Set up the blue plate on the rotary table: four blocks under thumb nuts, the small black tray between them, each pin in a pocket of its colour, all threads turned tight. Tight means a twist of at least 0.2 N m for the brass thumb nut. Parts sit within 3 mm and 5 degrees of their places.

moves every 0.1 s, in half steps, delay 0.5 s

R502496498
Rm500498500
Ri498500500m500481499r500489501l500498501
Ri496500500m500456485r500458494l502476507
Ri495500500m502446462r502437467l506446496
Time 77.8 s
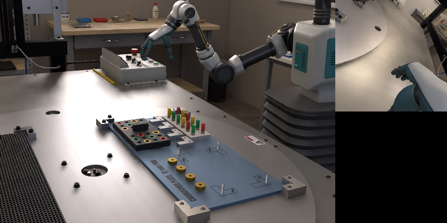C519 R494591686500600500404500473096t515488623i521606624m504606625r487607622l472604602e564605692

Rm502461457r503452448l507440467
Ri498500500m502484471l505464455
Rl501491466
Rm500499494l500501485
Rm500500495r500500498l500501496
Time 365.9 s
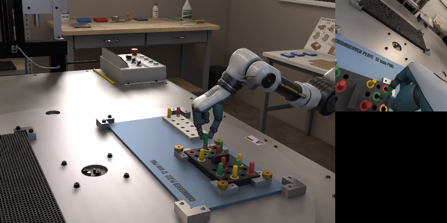C519 R531610519500600500402500481001t515534624i516556626m506545562r490543556l478542551e623589556

hold
R500496498
R500498498
R500502498
R502504498
R504506500
R504506500
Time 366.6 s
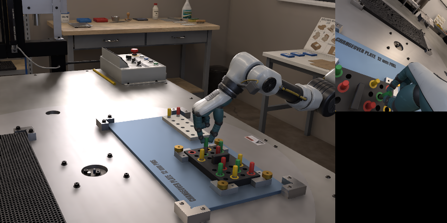C519 R531611518500600500402500480001t515534624i516556626m506545562r490543556l478542551e623589555

R504508500
R502506500
R502506500
R502506500
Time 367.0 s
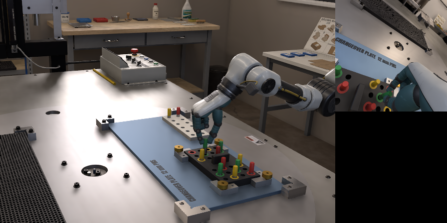C519 R531612518500600500402500480001t515534624i516556626m506545562r490543556l478542551e624589555

R504506500
R504504500
hold
hold
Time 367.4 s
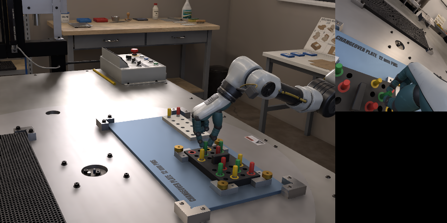C519 R531614518500600500402500480001t515534624i516556626m506545562r490543556l478542551e624589555

hold
hold
hold
R502498502
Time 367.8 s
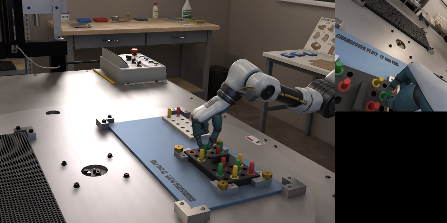C519 R531616518500600500402500480001t515534624i516556626m506545562r490543556l478542551e624590556

hold
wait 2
Rt501506498i501494498
Rt499500500i500499500
Rt500498500i500502500
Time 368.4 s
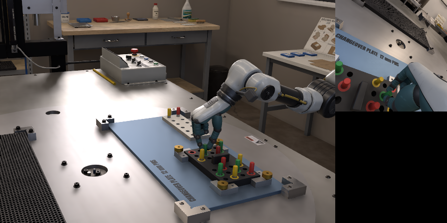C519 R531616518500600500402500480001t515534624i516556626m506545562r490543556l478542551e624590556

Rt500496500i499504500
Rt500494500i499508499m500500502r500499502l500499501
Rm500497504r500496504l501497503
Rt500499500m500499505r500499505l501498505
Rt500502500i500501500m500499508r500499503
Rt500502500r500501504
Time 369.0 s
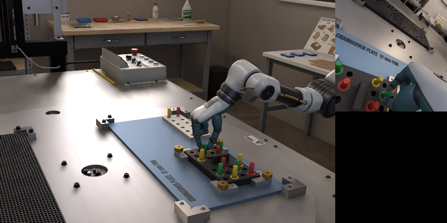C519 R531616518500600500402500480005t515532624i516558626m506545562r490543556l478542551e624590556

Rm500500505l500500502
R502484502r500501503
R502464506r500500502l500500502
R497456528m500500501
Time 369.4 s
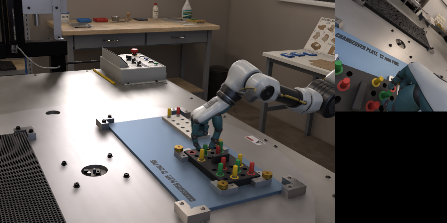C519 R531616518500600500402500480011t515528624i515565625m506543569r490541561l479539556e624590556

R491464564r500499501l500500502
R485480595r500499501
R483490611
R480494615
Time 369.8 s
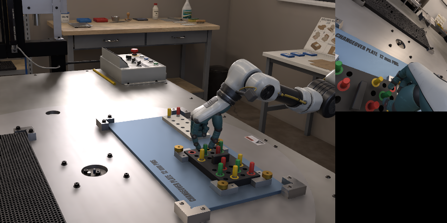C519 R531614519500600500402500481010t515529624i515565625m507543573r490542564l478539558e624589556

R480496615
R481496613
R483496613
R483494613
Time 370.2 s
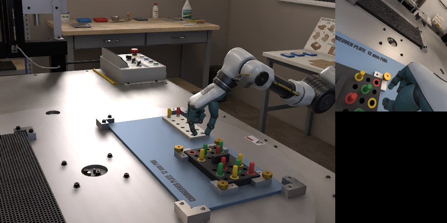C519 R528609534500600500402500480009t515529624i515565625m507543574r490540566l478539560e620589569

R480494615
R480496615
R480496615
R483496611
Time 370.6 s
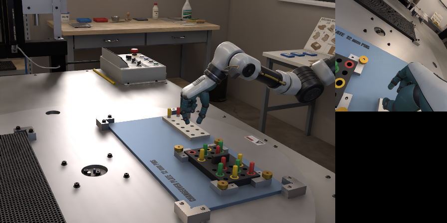C519 R524610554500600500402500480009t515529624i515565625m507543574r490540566l478539560e619587585

R483496609
R485498597
R488500576
R494510548
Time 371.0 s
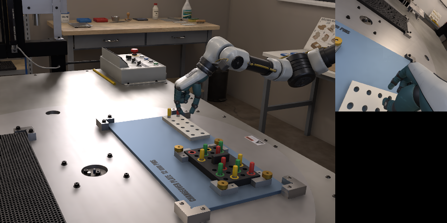C519 R519610579500600500402500480009t515529624i515565625m507543574r490540566l478539560e618577608

R499522524
R502530508
R502532500
R502524498
